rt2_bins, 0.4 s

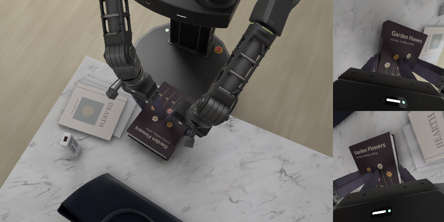R 563 127 84, 6 35 -94, -15 -92 -35, 65. L 577 229 85, -6 -34 -94, -15 -93 34, 66. Camera 951 358 1122, -36 -16 -92, -42 91 0

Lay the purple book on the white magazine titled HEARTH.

0 148 58 129 128 129 147 113 142 58 129 128 128 147 113
